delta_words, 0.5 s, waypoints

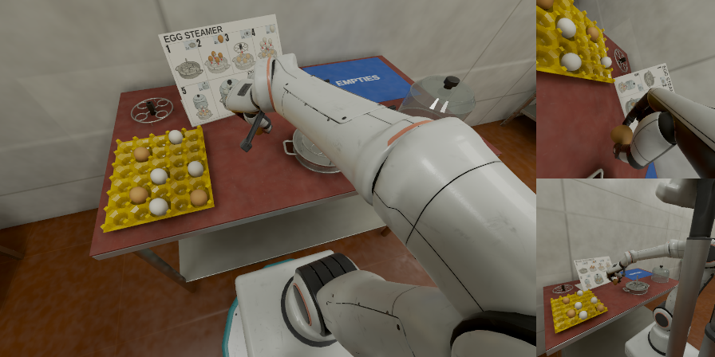R -31 439 529, 26 88 40, -78 -5 62, 23, tips 22 36 176, 22 96 178, 9 64 90, -14 60 80, -31 59 72. Base. Camera 566, 0 80 60, 100 0 0

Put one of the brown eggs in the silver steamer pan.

R right 153 up 5 away 42 tipnear 4 cw 29 tipleft 1 close 15t501509498i501492499m500500499r500500500l501500500 B500500500
